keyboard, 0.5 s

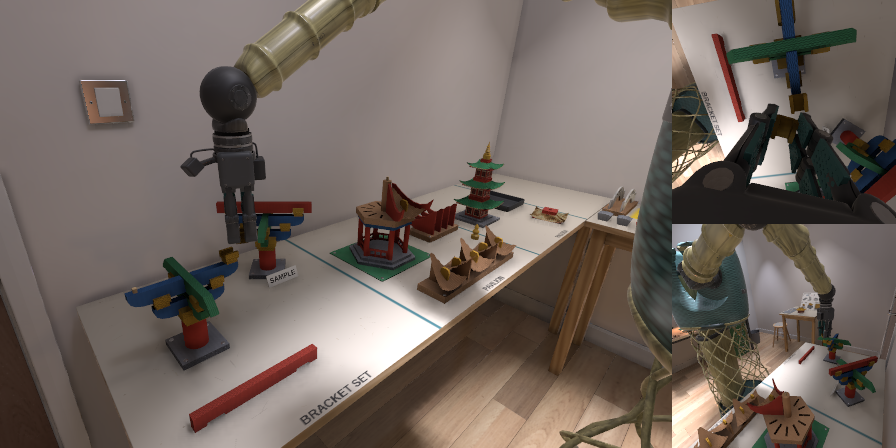R -167 270 616, 1 100 1, -29 -1 96, 27. Camera 502, 1 38 92, 100 -3 0

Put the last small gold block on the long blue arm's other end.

> a96 r18 s67 q18 x4
